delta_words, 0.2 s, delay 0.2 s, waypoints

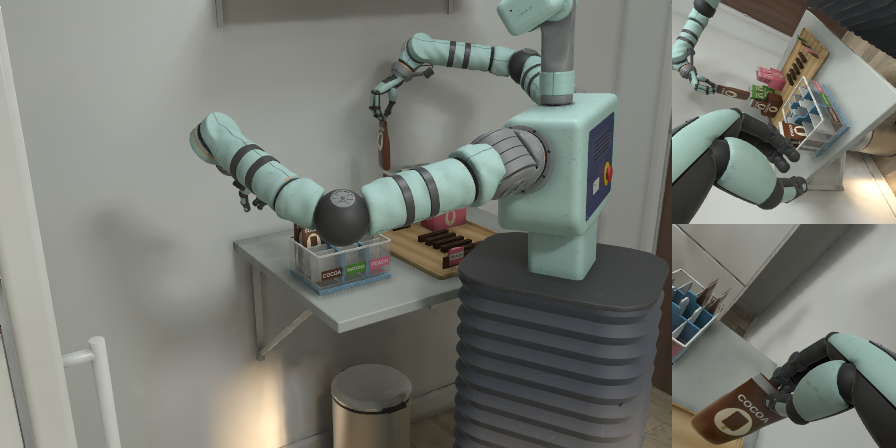R 119 355 1885, -6 100 -2, -95 -6 -32, 0, tips 13 34 104, 20 46 105, 6 46 105. L -176 420 1324, -20 93 30, -70 8 -71, 13, tips 12 -27 104, 21 -53 105, 5 -52 105. Base. Camera 701, -1 33 94, 100 2 0

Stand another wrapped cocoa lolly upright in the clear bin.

R left 50 up 20 near 90 cw 21t502514494i499494498m499493496 L near 1 tipaway 0 open 1t500500500i500500500m500500500 B500499500
